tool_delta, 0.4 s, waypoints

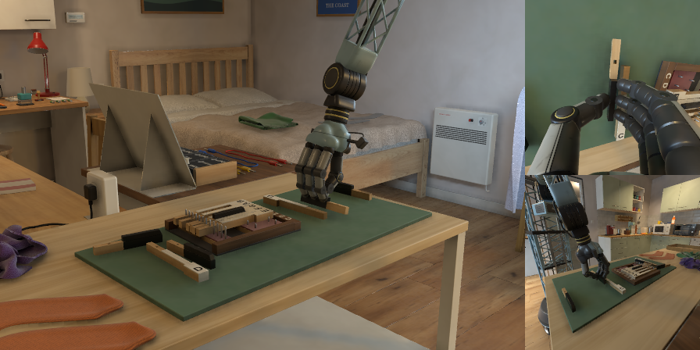R 139 412 1397, -23 95 -22, -68 -32 -66, 7, tips 0 -16 176, 30 15 178, 0 14 177, -30 13 178. Camera 473, 0 26 97, 100 0 0

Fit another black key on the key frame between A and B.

R488545468504493522493t500509496i500495498m500496498r500495498
